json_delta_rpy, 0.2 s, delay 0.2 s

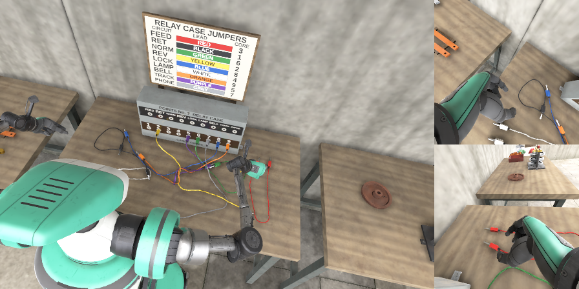R 566 -504 936, 65 -2 -76, -13 -99 -9, 28, tips 15 18 124, 15 77 125, 6 44 74, -10 40 66, -22 39 59. L 468 387 1024, 22 -70 -68, -59 -65 47, 27, tips 15 -17 125, 15 -76 125, 7 -43 74, -10 -40 66, -21 -39 59. Base. Camera -197 -328 2055, 60 2 -80, 18 -98 11

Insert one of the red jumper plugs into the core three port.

{"right": {"position": {"x": 10.0, "y": -1.1, "z": -13.2}, "rotation": {"roll": -1.2, "pitch": 0.3, "yaw": -2.3}, "grip": 0.28}, "left": {"grip": 0.29}}
